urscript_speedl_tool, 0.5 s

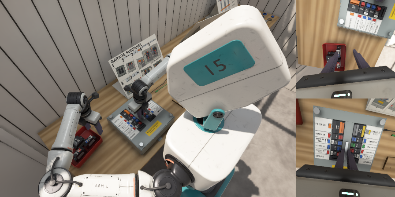R -54 840 511, -2 100 4, 68 -1 73, 12. L -288 778 389, 0 100 0, 93 0 -37, 62. Base. Camera 946, -1 80 60, 100 1 0

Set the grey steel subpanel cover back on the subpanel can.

speedl(in_tool([-0.002, 0.000, 0.014, 0.00, 0.00, 0.00]), a=5) # right
rq_move(255) # right
speedl(in_tool([0.000, 0.000, 0.000, 0.00, 0.00, 0.00]), a=5) # left
rq_move(131) # left
set_base([0.000, 0.000, 0.000])
